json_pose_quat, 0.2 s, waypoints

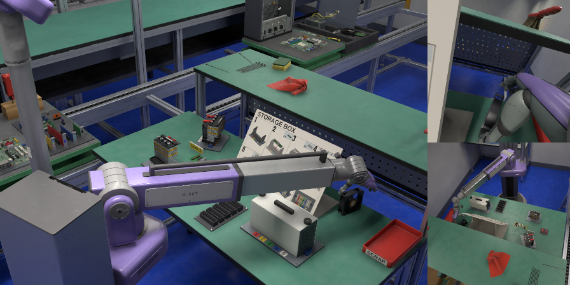R 771 -481 109, 20 34 -92, 86 -51 0, 93, tips 15 -13 120, 21 106 117, 4 108 121, -12 108 118, -28 105 96. Base. Camera -711 -797 1165, 73 45 -52, 53 -85 0
{"arm": {"position": [0.771, -0.481, 0.109], "rotation": [0.099, -0.851, -0.487, -0.172], "gripper": 0.093, "thumb": [0.015, -0.013, 0.120], "index": [0.021, 0.106, 0.117], "middle": [0.004, 0.108, 0.121], "ring": [-0.012, 0.108, 0.118], "little": [-0.028, 0.105, 0.096]}, "base": [0.000, 0.000, 0.000]}

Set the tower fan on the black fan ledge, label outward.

{"arm": {"position": [0.770, -0.480, 0.097], "rotation": [0.100, -0.851, -0.486, -0.171], "middle": [0.004, 0.108, 0.122], "ring": [-0.012, 0.109, 0.118]}, "base": [0.000, -0.001, 0.000]}
